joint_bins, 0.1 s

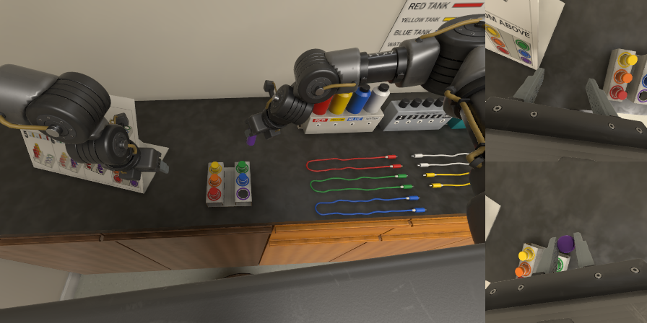R joints 91 28 -105 110 -51 -26 -35, 566 -96 135, 43 32 -85, 38 -91 -15, 26. L joints 104 30 -118 133 -67 -24 1, 457 201 146, 34 -6 -94, -15 -99 0, 70. Torso joints 913. Base. Head -7 56. Camera 121 -9 641, 55 -7 -83, -12 -99 0

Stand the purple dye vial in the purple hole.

127 128 129 141 126 123 136 33 128 128 128 128 128 128 128 162 128 128 128 128 128 128
